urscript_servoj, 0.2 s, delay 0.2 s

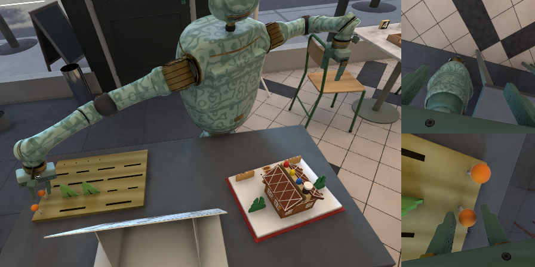R joints 128 134 -100 58 85 -84 -48, -36 -841 46, -1 -34 -94, 0 -94 34, 38. L joints 137 103 -111 132 147 -137 145, 298 433 200, 0 0 -100, 88 -48 0, 110. Torso joints 295. Base. Camera 736 -600 763, -61 40 -69, 60 80 -7
servoj([2.2426, 2.3323, -1.7407, 1.0160, 1.4826, -1.4700, -0.8408]) # right
rq_move(168) # right
servoj([2.3949, 1.7932, -1.9442, 2.3040, 2.5655, -2.3924, 2.5260]) # left
rq_move(0) # left
set_torso([0.295])
set_base([0.000, 0.000, 0.0000])

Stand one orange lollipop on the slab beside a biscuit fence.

servoj([2.2429, 2.3337, -1.7423, 1.0190, 1.4821, -1.4697, -0.8388]) # right
rq_move(209) # right
set_base([0.000, 0.000, 0.0005])
